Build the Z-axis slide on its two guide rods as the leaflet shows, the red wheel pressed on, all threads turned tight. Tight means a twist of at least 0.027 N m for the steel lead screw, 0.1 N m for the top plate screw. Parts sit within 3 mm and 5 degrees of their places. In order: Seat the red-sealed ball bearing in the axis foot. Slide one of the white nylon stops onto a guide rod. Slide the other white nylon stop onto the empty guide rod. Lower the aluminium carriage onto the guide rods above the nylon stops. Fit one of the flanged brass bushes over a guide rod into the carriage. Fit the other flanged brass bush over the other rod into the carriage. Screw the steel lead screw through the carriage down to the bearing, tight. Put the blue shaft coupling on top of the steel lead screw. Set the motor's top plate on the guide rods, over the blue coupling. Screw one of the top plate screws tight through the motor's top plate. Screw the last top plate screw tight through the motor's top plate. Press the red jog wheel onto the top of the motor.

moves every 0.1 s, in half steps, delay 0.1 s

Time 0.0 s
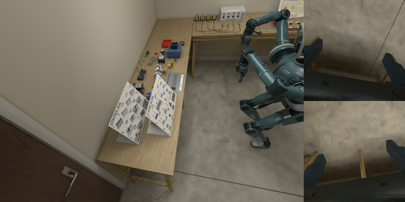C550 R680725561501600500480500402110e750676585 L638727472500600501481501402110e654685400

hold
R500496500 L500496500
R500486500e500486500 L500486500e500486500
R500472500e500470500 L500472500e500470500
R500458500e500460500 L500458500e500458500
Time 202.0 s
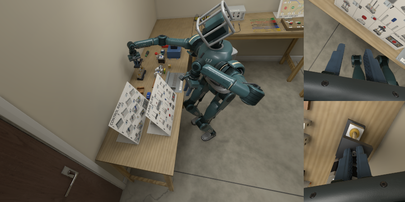C550 R430730555500600500402500481009e499690583 L529693416469595495483500599035e601660372

R500504500500608500500
R500504500500610500500
R500504500500608500500
R502504499499608498500
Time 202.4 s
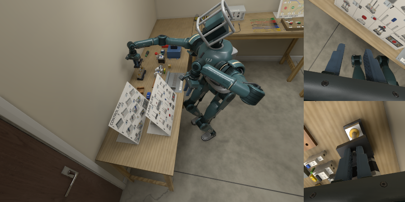C550 R430730556499600500418500558009e499689583 L529693416469595495483500599035e601659372

R502504499499608498500
R501504498500608500500
R501504498500608500500
R501504498499608498500
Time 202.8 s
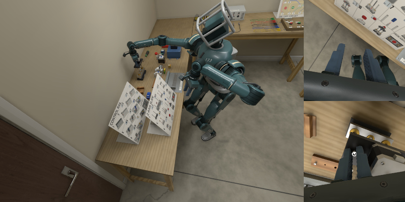C550 R429730556499600500485500599009e499690583 L529693416469595495483500599035e601659372

R501504498499608498500
R501504498499608498500
R501504498499606498500
R501504498500608500500
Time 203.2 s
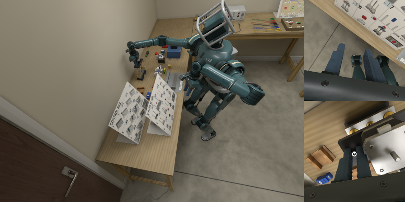C550 R430730556500600500560500580009e498691583 L529693416469595495483500599035e601659372

R501504498500608500500
R501504498499608498500e500496500 Le501500502
R501504496499608498500
R501504496500608500500
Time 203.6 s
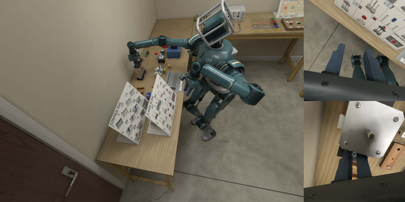C550 R430730556500600500599500512009e498690583 L529693416469595495483500599035e601659372

R501504496500606500500
R501504496499606498500
R499504496500600500510
R499504496500564500508
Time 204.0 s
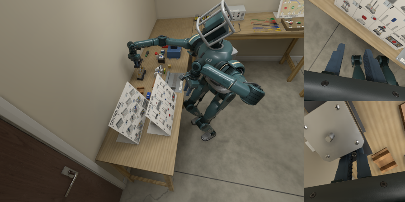C550 R430730556500600500578500438011e498691582 L529693416469595495483500599035e601659372

hold
R500502500
R499500498500498500500
R499490496504484499500
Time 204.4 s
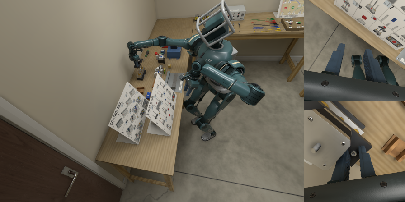C550 R430731555500600500565500424017e498691582 L529693416469595495483500599035e601659372

R498478492508466498500
R498480494505436496500
R499492498501410496500
R500500500499400496500
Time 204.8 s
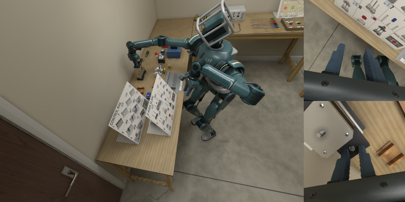C550 R430728554501600504587501452017e497689580 L529693416469595495483500599035e601659372

R500500500497396497500
R500500500499394496500
R500500500499396496500
R500500500499396496500
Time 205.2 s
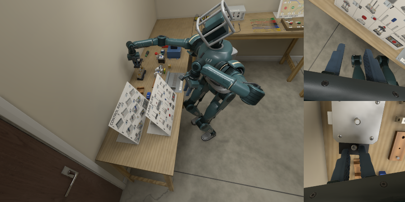C550 R429728554501600504596498527017e497689580 L529693416469595495483500599035e601659372

R500500500499396496500
R500500500499396496500
R500500500499396496500
R500500500499396496500
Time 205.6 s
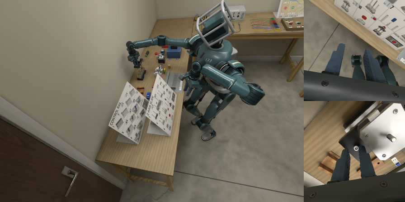C550 R429728554501600504550496587017e497688580 L529693416469595495483500599035e601659372

R500500500499396496500
R500500500499396496500
R500500500499396496500
R500500500499396496500
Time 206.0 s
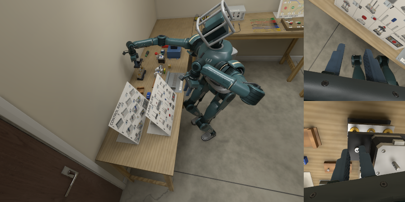C550 R430728554501600504475496597017e497688580 L529693416469595495483500599035e601659372

R500500500499396496500
R498500501498396494500
R498500501498396494500
R500500500499396496500
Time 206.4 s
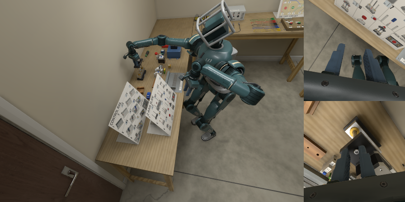C550 R429728554501600504414499551017e497687580 L529693416469595495483500599035e601659372

R500500500499396496500
R500500500499396496500
R500500500499402496500
R500500500499438498500
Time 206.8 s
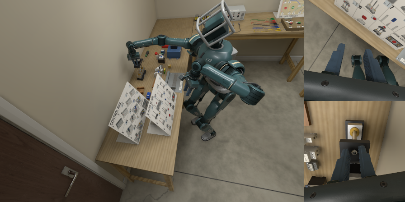C550 R429728554501600504403502477017e497687580 L529693416469595495483500599035e601659372

hold
hold
hold
R502508506
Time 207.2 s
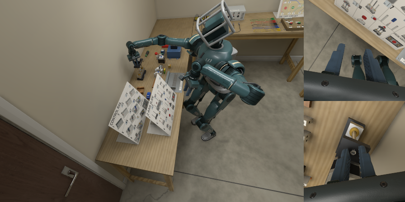C550 R429728554500600504409502460017e497687580 L529693416469595495483500599035e601659372

R503516510499500498483
R502514508
hold
hold
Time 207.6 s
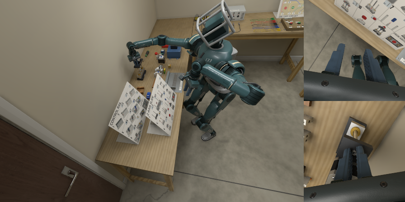C550 R430730555501600504409503459009e498688581 L529693416469595495483500599035e601659372

R498502501501508502500
R498502501501544502500
R498502501501584504500
R498502501501604504500
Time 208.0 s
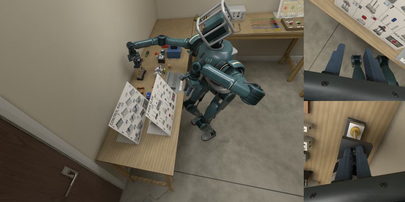C550 R430730555501600504400502490009e498688581 L529693416469595495483500599035e601659372

R498502501502608506500
R501502502502608506500
R501502502502608506500
R501502502501608504500
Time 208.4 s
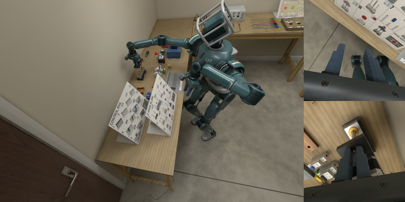C550 R429730556501600503424498565009e498689581 L529693416469595495483500599035e601659372

R500502500503608503500
R502502499503608503500
R502502499503606503500e502496501
R502502499501606504500
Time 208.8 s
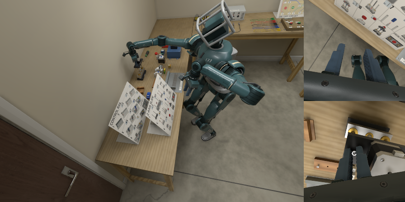C550 R429730556501600504494497600009e498689581 L529693416469595495483500599035e601659372

R502502499501608504500
R502502499501608504500
R502502499501608504500
R501502498501608504500
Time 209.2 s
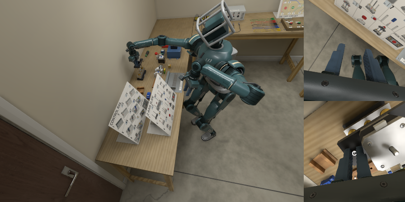C550 R429730556500600504568497573009e498689582 L529693416469595495483500599035e601659372

R501502498501608502500
R501502498501606502500
R501502498501606504500
R499502498501608504500
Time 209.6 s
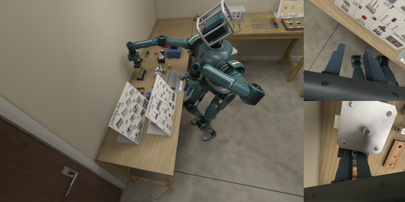C550 R430730556501600504600499503009e498690581 L529693416469595495483500599035e601659372

R499502498501608504500
R499502498501608504500
R499502498502600506510
R499502498501562504508
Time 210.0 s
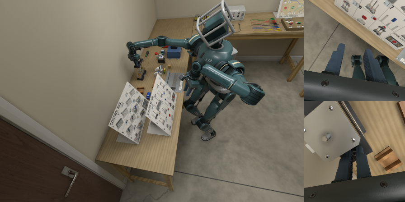C550 R430730556501600504573502431009e498691581 L529693416469595495483500599035e601659372

R499502498501524502500
hold
R500498500500496500500
R499490496500484500500
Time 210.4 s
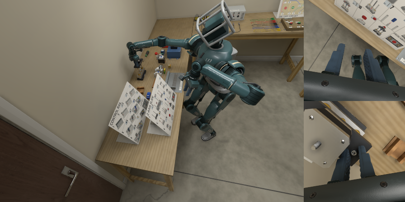C550 R430730556501600504566502425017e498691581 L529693416469595495483500599035e601659372

R497484490499466498500
R498488492499436498500
R499496496499410496500
R501500502499398496500
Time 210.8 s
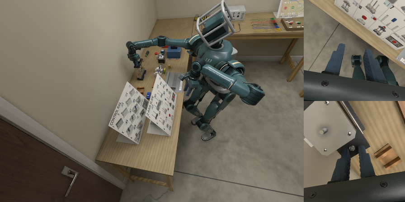C550 R429728554501600504592501460017e497689580 L529693416469595495483500599035e601659372

R500500500499396496500
R500500500499396496500
R499500498499396496500
R500500500499396496500
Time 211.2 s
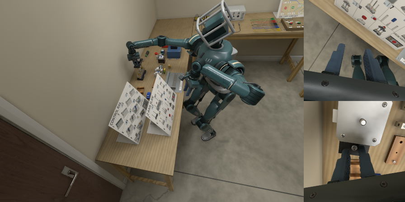C550 R429728554501600504593498536017e497689580 L529693416469595495483500599035e601659372

R500500500499396496500
R500500500498396494500
R500500500498396494500
R500500500499396496500
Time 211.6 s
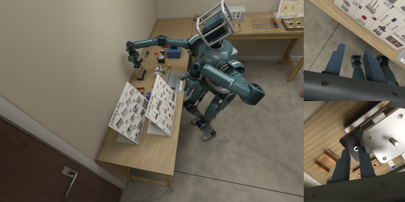C550 R429728554501600504541496591017e497688580 L529693416469595495483500599035e601659372

R501500502497396497500
R500500500497396497500
R500500500499396496500
R500500500499396496500
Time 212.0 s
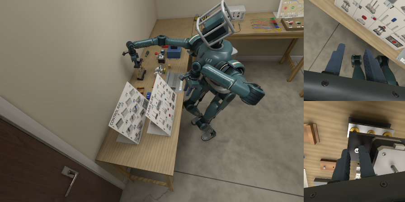C550 R429728554501600504466497594017e497688580 L529693416469595495483500599035e601659372

R500500500499394496500
R500500500499396496500
R500500500499396496500
R500500500499396496500
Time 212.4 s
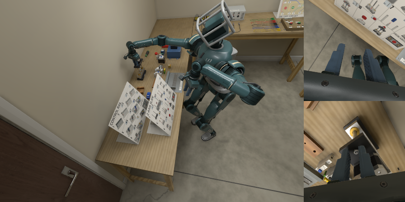C550 R430728554501600504409499543017e497688580 L529693416469595495483500599035e601659372

R500500500499396496500
R500500500499396496500
R498500501499404496500
R498500501499438496500
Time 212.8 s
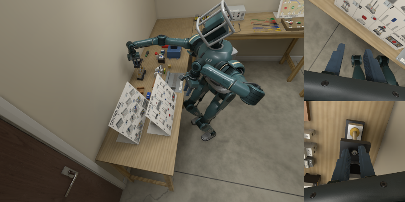C550 R429728554501600504405502469017e497687580 L529693416469595495483500599035e601659372

hold
hold
hold
R501508504
R502514508500500500483
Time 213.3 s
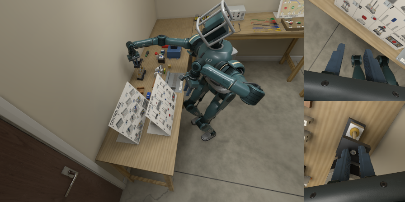C550 R429728554501600504409503460017e497687580 L529693416469595495483500599035e601659372

R502512506
R502504501
hold
R500502500500508500500
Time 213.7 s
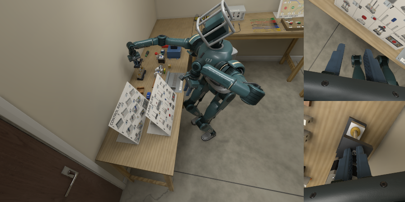C550 R430730555501600504409503460009e498688581 L529693416469595495483500599035e601659372

R500502500501544502500
R500502500501584504500
R500502500502604506500
R500502500501606504500
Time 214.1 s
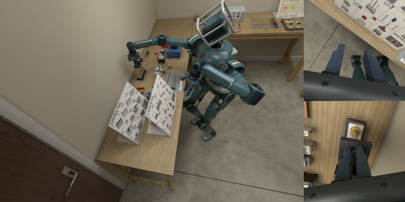C550 R430730555501600504400501500009e498689581 L529693416469595495483500599035e601659372

R500502500501608504500
R500502500501608504500e500498500
R502502499501608504500
R502502499501608504500
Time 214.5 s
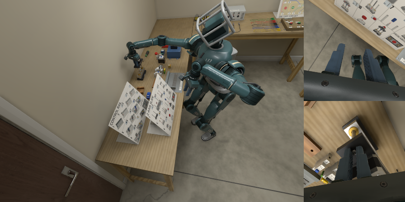C550 R430730556501600503431498572009e498688581 L529693416469595495483500599035e601660372

R502502499501608504500
R502502499503606503500
R501502498503606503500
R501502498501608504500
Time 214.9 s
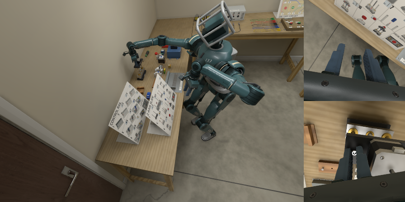C550 R429730556501600504504496600009e498689581 L529693416469595495483500599035e601660372

R501502498501608504500
R501502498501608504500
R501502498501606504500
R501502498501606504500
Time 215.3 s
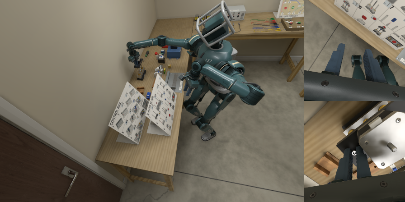C550 R430730556501600504575497566009e498690581 L529693416469595495483500599035e601660372

R501502498501608504500
R501502496501608504500
R501502496499606504500
R501502496499606504500
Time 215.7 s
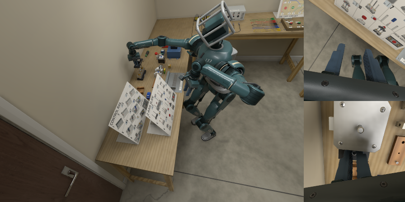C550 R430730556501600504600499492009e498690581 L529693416469595495483500599035e601660372

R501502496501608504500
R499500496501600504510
R499500496501562502508e502496499
R500500500501524502500
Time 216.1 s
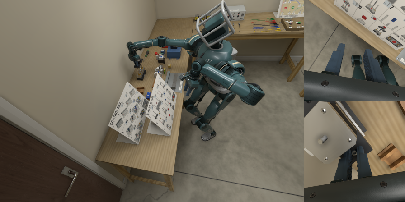C550 R430730555501600504568502427017e497691580 L529693416469595495483500599035e601659372

hold
R500500500500496500500
R499492496499484498500
R498486492499466498500
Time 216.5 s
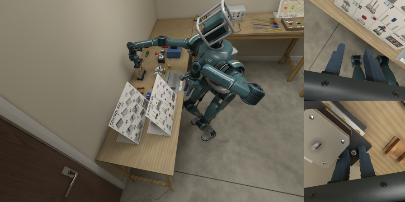C550 R430730555501600504567502426017e497690580 L529693416469595495483500599035e601659372

R498488494499436498500
R499496496499410496500
R500500500499400496500
R500500500497398497500
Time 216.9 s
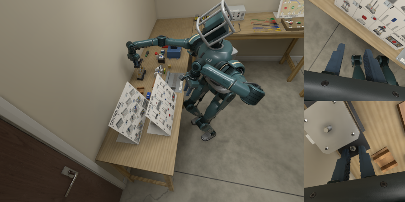C550 R429728554501600504595500469017e497689580 L529693416469595495483500599035e601659372

R500500500497396497500
R500500500499396496500
R500500500499396496500
R500500500499394496500
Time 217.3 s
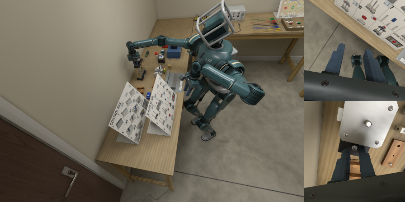C550 R430728554501600504590498544017e497689580 L529693416469595495483500599035e601659372

R500500500499396496500
R500500500499396496500
R500500500499396496500
R500500500499396496500
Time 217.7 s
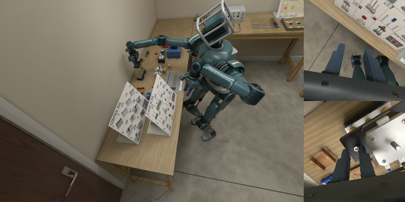C550 R430728554501600504533496594017e497688580 L529693416469595495483500599035e601659372

R500500500499396496500
R500500500499394496500
R500500500499394496500
R500500500499396496500
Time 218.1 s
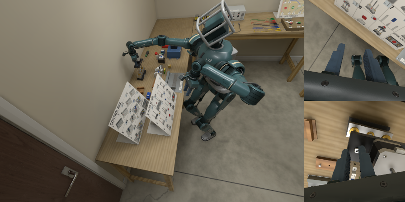C550 R430728554501600504456497590017e497688580 L529693416469595495483500599035e601659372

R498500501499398496500
R498500501498396494500
R499500498498394494500
R500500500499396496500
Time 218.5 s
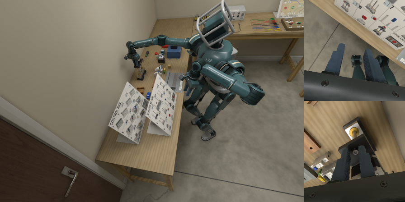C550 R429728554501600504406500534017e497687580 L529693416469595495483500599035e601659372

R500500500499396496500
R500500500499402496500
R500500500499438498500
hold
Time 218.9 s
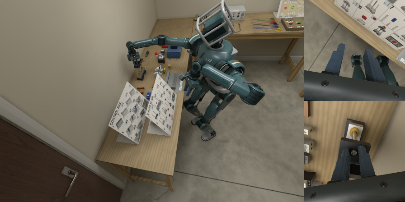C550 R429728554501600504407502463017e497687580 L529693416469595495483500599035e601659372

hold
hold
R501508504
R502514508499500498483
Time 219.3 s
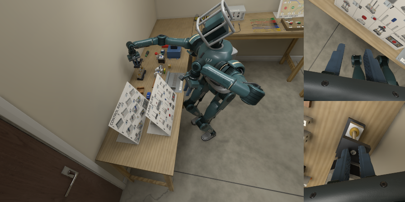C550 R429729555501600504408502460017e498687581 L529693416469595495483500599035e601659372

hold
R501504502
hold
R498502501501506502500
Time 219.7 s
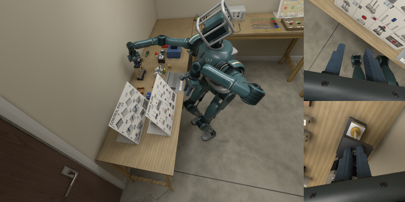C550 R430730555501600504409503460009e498688581 L529693416469595495483500599035e601659372

R498502501501544502500
R498502501501586504500
R500502500502604506500
R500502500502606506500
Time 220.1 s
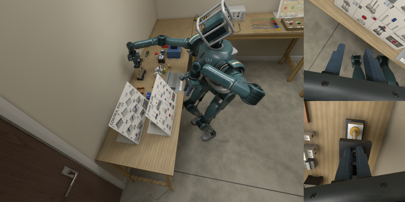C550 R430730555501600504401500511009e498688581 L529693416469595495483500599035e601659372

R500502500501608504500
R500502500501608504500
R500502500501606504500
R502502499501606504500
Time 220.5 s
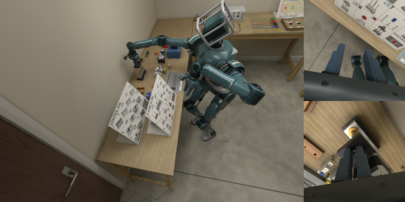C550 R429730556501600504438498578009e498689581 L529693416469595495483500599035e601659372

R502502499501608504500
R502502499501608504500e501496502
R502502499503608503500
R501502498503608503500
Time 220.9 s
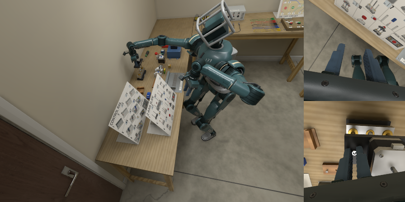C550 R429730556501600503514497599009e498689581 L529693416469595495483500599035e601660372

R501502498503608503500
R501502498501606504500
R501502498501606504500
R501502498501606504500
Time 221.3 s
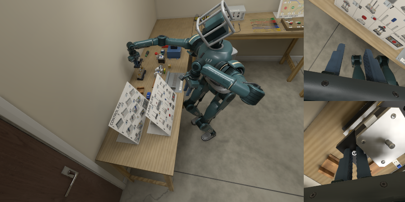C550 R430730556501600504581497559009e498689581 L529693416469595495483500599035e601660372

R501502496501608504500
R501502496501608504500
R501502496499608504500
R499502496499606504500
